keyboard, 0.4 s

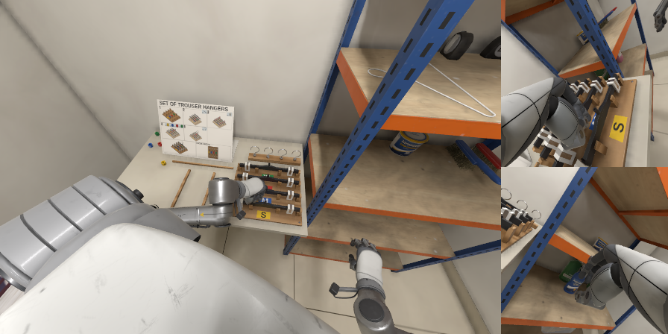R 372 671 152, 23 87 44, 41 -49 77, 26, tips 15 30 134, 25 71 135, 6 72 136, -11 72 131. L 35 635 346, 14 98 11, -79 18 -59, 0, tips 22 -47 87, 19 -50 134, 7 -47 80, -10 -43 71. Base. Head 33 51. Camera 1593, 0 78 63, 100 0 0

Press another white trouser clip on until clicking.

L> d86 f4 s13
